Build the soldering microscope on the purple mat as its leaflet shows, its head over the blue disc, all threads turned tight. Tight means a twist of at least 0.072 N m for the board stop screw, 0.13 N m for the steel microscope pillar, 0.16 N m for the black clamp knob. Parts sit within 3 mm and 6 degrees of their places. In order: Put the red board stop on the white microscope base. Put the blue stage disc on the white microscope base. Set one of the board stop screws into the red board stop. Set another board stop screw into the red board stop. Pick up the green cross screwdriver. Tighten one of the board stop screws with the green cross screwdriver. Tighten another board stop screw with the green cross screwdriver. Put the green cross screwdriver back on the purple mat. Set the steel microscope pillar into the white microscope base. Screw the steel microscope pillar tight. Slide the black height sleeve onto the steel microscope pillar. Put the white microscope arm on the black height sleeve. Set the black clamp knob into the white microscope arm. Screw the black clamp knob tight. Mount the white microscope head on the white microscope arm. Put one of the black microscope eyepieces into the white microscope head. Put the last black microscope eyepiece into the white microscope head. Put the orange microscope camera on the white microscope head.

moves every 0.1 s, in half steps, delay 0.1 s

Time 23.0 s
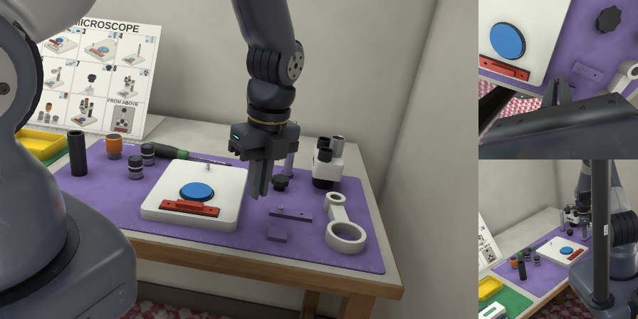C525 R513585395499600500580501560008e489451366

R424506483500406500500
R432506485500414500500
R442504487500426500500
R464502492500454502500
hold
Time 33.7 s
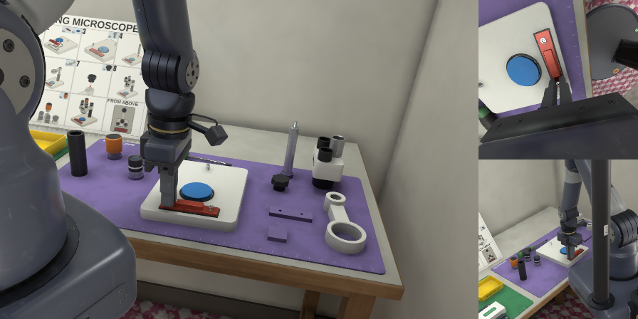C525 R477590393500600500487500401008e471449376

R500500500500500500508
hold
hold
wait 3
R500476508502486500500
R498456520502466500530
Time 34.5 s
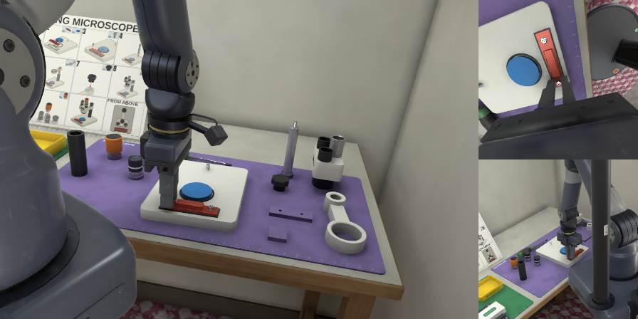C525 R477591393500600500487500401016e471449376

R492462536500440500500
R491478552500416500500
R491488558500406500500
R491492560500404500500
R491494558500404500500
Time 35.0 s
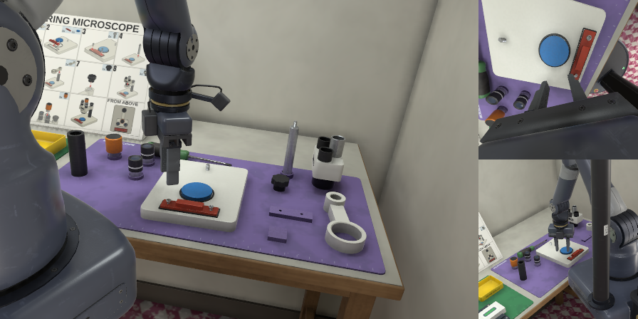C525 R475583404500600500546500411044e465446374

R491494558500404500500
R491492558500406500500
R489492558500406500500
R489494558500404500500
R491494558502404500500
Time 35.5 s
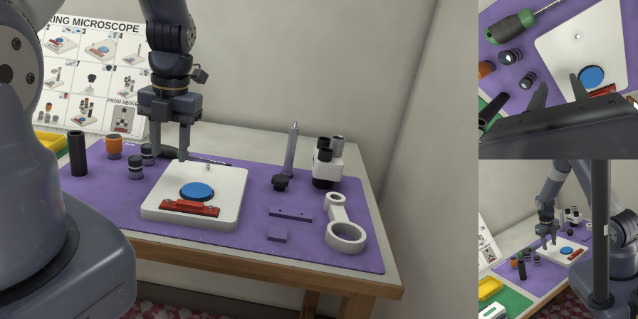C525 R472581421500600500598500481046e462449379

R493492558502406500500
R491492558500404500500
R491492558500404500500
R491494558500404500500
R491500558502406500500
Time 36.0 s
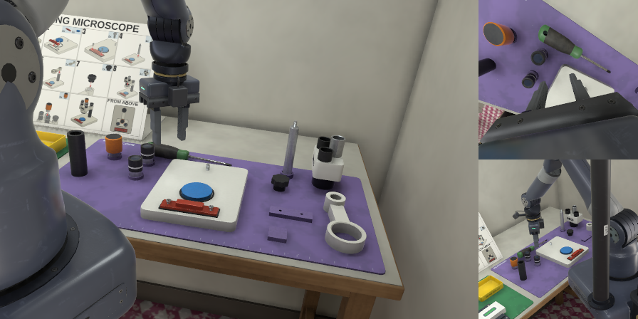C525 R469580437500600500575500566046e460455385

R491510556502410500500
R492528540500430500500
R494540524500454500500
R498528510502478500500
hold
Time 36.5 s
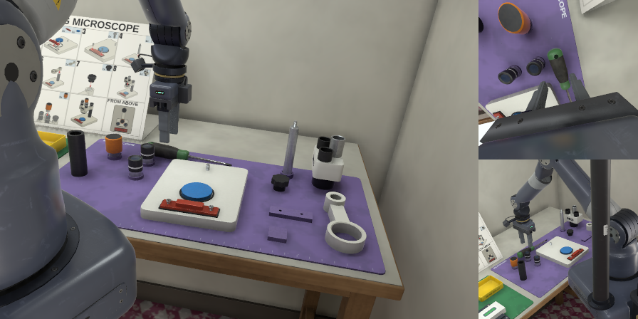C525 R466585450500600499514501599046e459464393

R502498498
hold
hold
R500498498
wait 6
R502498496
hold
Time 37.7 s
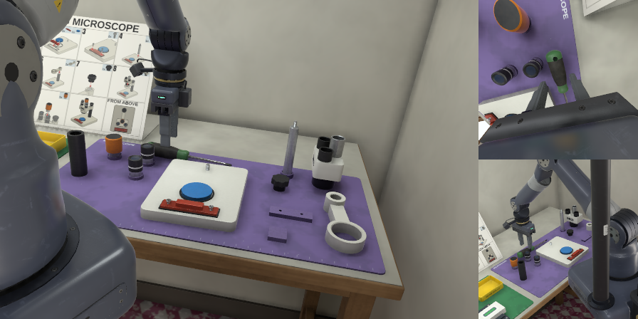C525 R467587451500600500512500599046e459465394

hold
hold
R502520500500504500500
R502542502500508500500
R502548500
R502536498
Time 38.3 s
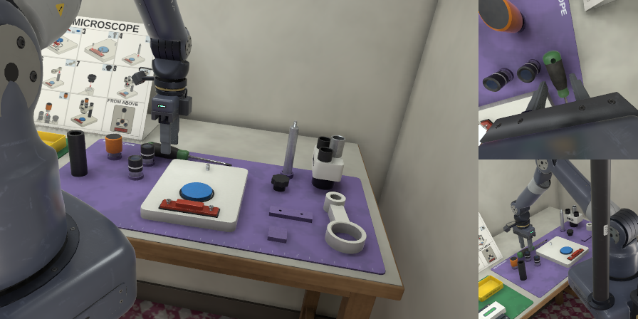C525 R467593451500600500515500599046e459468396

R500520498
R500506498
hold
R500498498500500500494
hold
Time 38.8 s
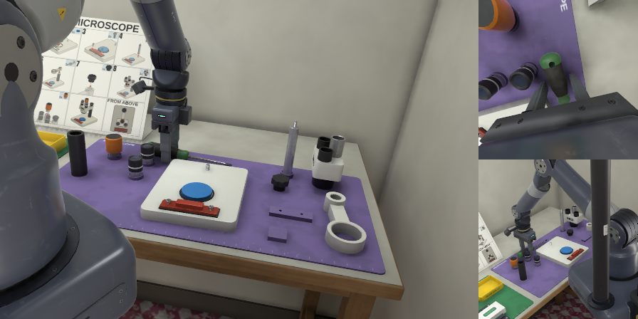C525 R467597451500600500515500599046e460472398

hold
R502498498500500500494
hold
R500498498500500500494
hold
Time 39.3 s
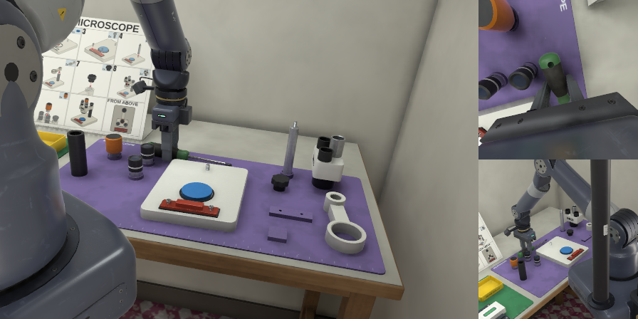C525 R467597451500600500515500599033e460472398

hold
hold
R500498496500500500504
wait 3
R518492508
R536490518
R538496518
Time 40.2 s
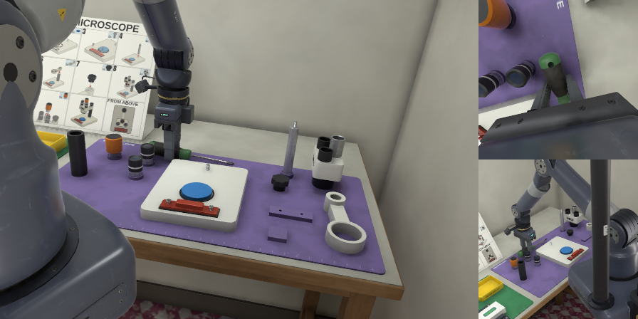C525 R469596452500600500515500599033e460472398

R530502514
R516502508502500500500
R506500502
hold
hold
